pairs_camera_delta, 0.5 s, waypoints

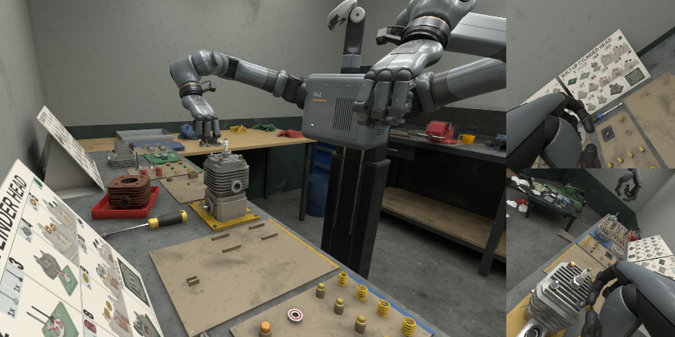R -133 -72 795, -4 95 31, 57 27 -78, 0, tips 17 34 107, 25 55 109, 6 45 64, -13 42 57. L 201 -64 441, -3 96 29, 76 -16 62, 6, tips 17 -30 108, 25 -62 109, 6 -44 75, -13 -40 66. Base. Camera 379, 4 -95 -29

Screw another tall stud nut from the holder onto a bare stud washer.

R: position x=+12 y=+21 z=-9 rotation rx=-0.2 ry=-2.5 rz=-0.7 thumb thumb_x=+1 thumb_y=+4 thumb_z=-2 index index_x=+0 index_y=-4 index_z=-2 middle middle_x=+0 middle_y=+0 middle_z=+0 ring ring_x=+0 ring_y=-1 ring_z=+0 | L: position x=+0 y=+0 z=+0 rotation rx=+0.0 ry=-0.2 rz=-0.1 grip=+1 thumb thumb_x=+0 thumb_y=-1 thumb_z=-1 index index_x=+0 index_y=+1 index_z=+0 middle middle_x=+0 middle_y=+1 middle_z=+0 ring ring_x=+0 ring_y=+0 ring_z=-1 | base forward=+0 left=+0 turn_left=+0.0
